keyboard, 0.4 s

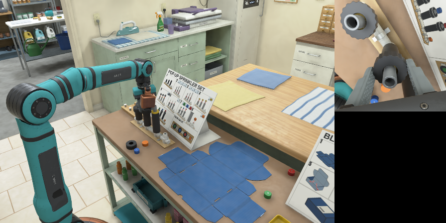R -141 657 1205, 0 100 0, 96 0 29, 52. Base. Camera 793, -2 49 87, 100 4 0

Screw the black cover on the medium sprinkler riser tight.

> e1 x11
